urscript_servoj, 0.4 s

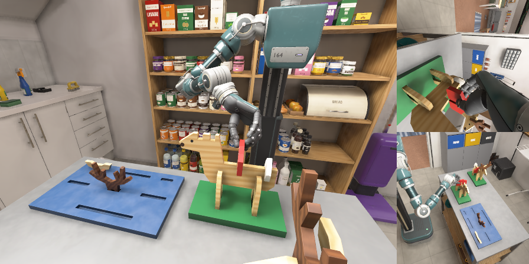R joints 15 45 -25 119 59 -54 -84, 518 -116 197, 77 2 -63, -16 97 -17, 7, tips 16 34 124, 21 57 126, 4 55 125, -12 51 122, -28 52 110. Torso joints 829. Base. Camera 959 -106 425, -87 -27 -41, -29 96 0
servoj([0.2592, 0.7830, -0.4445, 2.0704, 1.0262, -0.9451, -1.4658])
rq_move(236)
set_thumb([0.016, 0.034, 0.124])
set_index([0.021, 0.057, 0.126])
set_middle([0.004, 0.055, 0.125])
set_ring([-0.012, 0.051, 0.122])
set_little([-0.028, 0.052, 0.110])
set_torso([0.829])
set_base([0.000, 0.000, 0.0000])

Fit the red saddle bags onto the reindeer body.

servoj([0.2371, 0.7702, -0.4662, 2.0342, 1.0079, -0.9071, -1.4972])
rq_move(255)
set_thumb([0.014, 0.050, 0.119])
set_index([0.020, 0.047, 0.122])
set_middle([0.005, 0.049, 0.123])
set_ring([-0.012, 0.049, 0.121])
